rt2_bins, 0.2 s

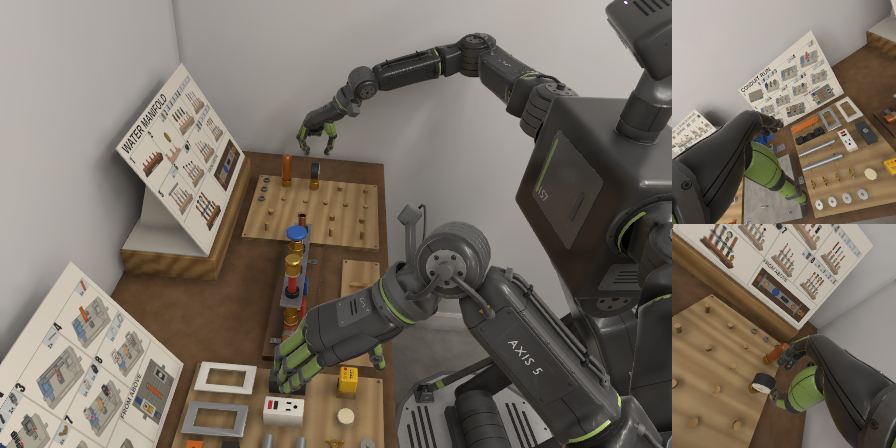R 487 -507 932, 0 0 -100, 99 -14 0, 38, tips 15 21 124, 24 73 125, 6 73 125, -10 41 66, -21 39 59. L 519 297 1113, 0 0 -100, -100 0 0, 96, tips 15 12 123, 21 -106 124, 4 -106 125, -13 -107 122, -28 -104 102. Base. Camera 584 650 1635, -11 -76 -64, -99 8 8

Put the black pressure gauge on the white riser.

0 128 126 119 128 128 128 154 128 128 128 128 128 128 128 128 128 128 128 128 128 128 128 128 128 128 128 128 128 0 128 128 128 128 128 128 128 128 128 128 128 128 128 128 128 128 128 128
